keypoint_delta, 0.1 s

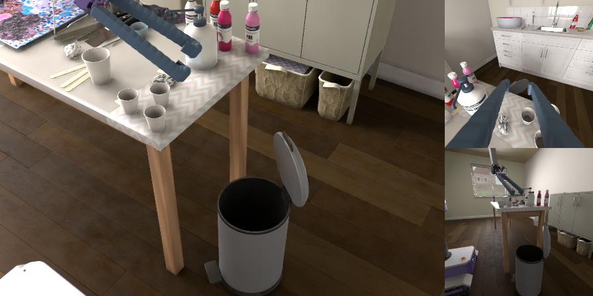R -104 704 1079, 80 58 -16, -26 9 -96, 73. Camera 1551, -1 69 73, 100 1 0

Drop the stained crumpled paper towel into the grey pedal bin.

R470511533494501515516494519
